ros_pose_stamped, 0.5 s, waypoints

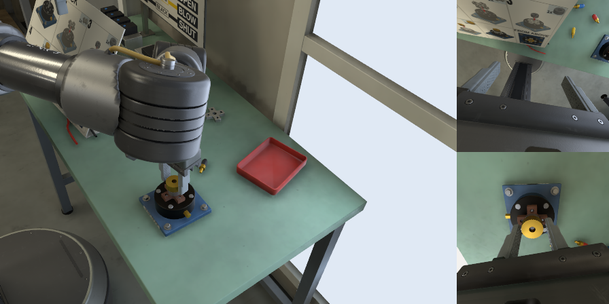R 365 -420 85, 0 0 -100, -17 99 0, 43. L 315 -33 351, 0 0 -100, 0 -100 0, 110. Camera 53 -922 749, 49 53 -70, 78 -62 7
right_pose: {position: {x: 0.3654, y: -0.4199, z: 0.0855}, orientation: {x: -0.083, y: 0.997, z: 0.001, w: 0.000}}
right_gripper: {position: 0.0432}
left_pose: {position: {x: 0.3149, y: -0.0329, z: 0.3507}, orientation: {x: -1.000, y: 0.000, z: 0.000, w: 0.000}}
left_gripper: {position: 0.1100}

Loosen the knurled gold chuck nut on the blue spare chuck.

right_pose: {position: {x: 0.3641, y: -0.4206, z: 0.0850}, orientation: {x: -0.181, y: 0.984, z: 0.000, w: 0.001}}
right_gripper: {position: 0.0252}
left_pose: {position: {x: 0.3149, y: -0.0332, z: 0.3506}, orientation: {x: -1.000, y: 0.000, z: 0.000, w: 0.000}}
